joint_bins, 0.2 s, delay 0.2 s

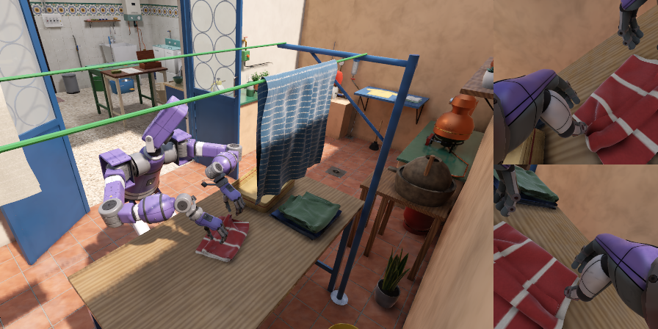R joints 122 36 -78 88 67 -56 27, 675 -64 89, 16 9 -98, 86 48 18, 36, tips 15 21 124, 21 72 125, 4 72 125, -12 73 122. L joints 124 41 -80 113 46 -86 75, 602 113 89, 17 2 -98, -98 -9 -17, 36, tips 15 -21 124, 21 -73 125, 4 -73 125, -13 -73 122. Torso joints 261. Base. Camera 1367 -690 995, -57 66 -50, 74 67 4

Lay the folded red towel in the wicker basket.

132 105 128 87 139 117 108 117 128 127 128 128 129 128 128 129 128 128 129 128 128 116 131 96 141 131 112 122 129 130 128 128 127 128 128 126 128 128 127 128 128 128 128 128
